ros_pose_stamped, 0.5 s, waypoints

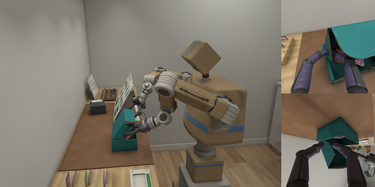R 445 -174 110, 57 56 -60, -70 71 0, 21, tips 0 -19 146, 0 18 147. L 483 69 115, 88 -23 -41, -25 -97 0, 0, tips 0 6 145, 0 -6 144. Base. Camera 487 1186 693, -8 -95 -30, -100 9 -3
right_pose: {position: {x: 0.4453, y: -0.1742, z: 0.1098}, orientation: {x: -0.338, y: 0.829, z: 0.170, w: 0.411}}
right_gripper: {position: 0.0207}
right_thumb: {thumb_x: 0.0000, thumb_y: -0.0190, thumb_z: 0.1460}
right_index: {index_x: 0.0000, index_y: 0.0184, index_z: 0.1467}
left_pose: {position: {x: 0.4830, y: 0.0688, z: 0.1147}, orientation: {x: 0.834, y: -0.107, z: 0.537, w: 0.069}}
left_gripper: {position: 0.0000}
left_thumb: {thumb_x: 0.0000, thumb_y: 0.0065, thumb_z: 0.1448}
left_index: {index_x: 0.0000, index_y: -0.0065, index_z: 0.1442}
base: {forward: 0.0000, left: 0.0000, turn_left: 0.000}

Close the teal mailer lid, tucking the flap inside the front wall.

right_pose: {position: {x: 0.4449, y: -0.1771, z: 0.1489}, orientation: {x: -0.337, y: 0.829, z: 0.170, w: 0.411}}
right_gripper: {position: 0.0443}
right_thumb: {thumb_x: 0.0000, thumb_y: -0.0310, thumb_z: 0.1460}
right_index: {index_x: 0.0000, index_y: 0.0303, index_z: 0.1467}
left_pose: {position: {x: 0.4828, y: 0.0686, z: 0.1116}, orientation: {x: 0.838, y: -0.106, z: 0.532, w: 0.068}}
left_thumb: {thumb_x: 0.0000, thumb_y: -0.0185, thumb_z: 0.1288}
left_index: {index_x: 0.0000, index_y: 0.0266, index_z: 0.1231}
base: {forward: 0.0002, left: 0.0004, turn_left: 0.000}
